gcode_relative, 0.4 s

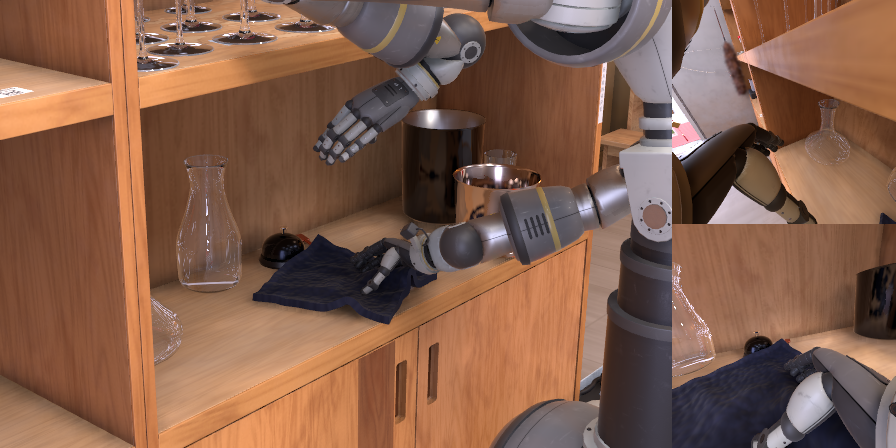R 571 -10 19, 58 49 -65, 75 -64 17, 81, tips 14 -7 103, 18 89 104, 3 90 105, -9 85 103, -19 74 90. L 428 195 316, 53 0 -85, -6 -100 -4, 81, tips 13 10 103, 18 -89 104, 3 -89 105, -11 -90 102, -24 -88 86. Camera -531 1321 718, 62 -71 -33, -75 -66 0

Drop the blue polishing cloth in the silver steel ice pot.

T1 G91 G1 X1.9 Y-36.1 Z-1.5
T1 M100 (ring) -1.1 4.2 -1.2
T1 M100 (little) 1.2 3.0 -0.4
T2 G91 G1 X0.1 Y-0.3 Z0.0
